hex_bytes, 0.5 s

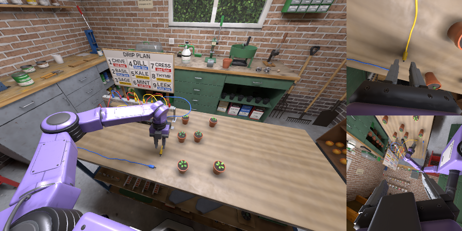R 422 49 72, -65 51 56, -37 44 -82, 94. L -71 542 358, -2 97 -24, 100 0 -10, 30. Base. Head 15 42. Camera 609, 0 67 74, 100 0 0

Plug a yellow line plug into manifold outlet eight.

8008008008008008000008028008098087EE7FDAF4800800800800800
